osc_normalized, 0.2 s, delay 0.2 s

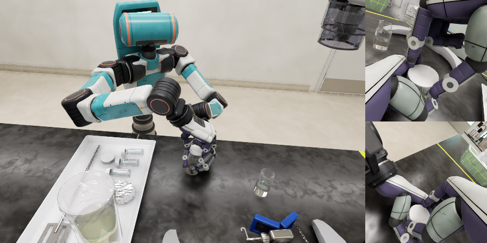R 660 -207 89, 0 -1 -100, 59 80 0, 30, tips 31 19 121, 21 67 123, 5 60 122, -8 29 64, -17 31 56. L 665 -241 38, 16 -89 -42, -99 -17 -1, 8, tips 20 -30 119, 22 -53 120, 6 -54 120, -9 -28 59, -19 -30 55. Camera 996 -593 557, -59 55 -58, 66 75 4

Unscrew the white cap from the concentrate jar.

[0.000, 0.000, 0.000, 0.000, 0.000, 0.000, 0.66, 0.000, 0.000, 0.000, -0.001, -0.012, -0.007, 0.003, 0.005, 0.007, 0.000, 0.000, 0.000, 0.000, 0.000, 0.000, 0.000, 0.000, 0.000, 0.000, 0.000, 0.000, 1.00, 0.000, 0.000, 0.000, 0.000, 0.000, 0.000, 0.000, 0.000, 0.000, 0.000, 0.000, 0.000, 0.000, 0.000, 0.000]
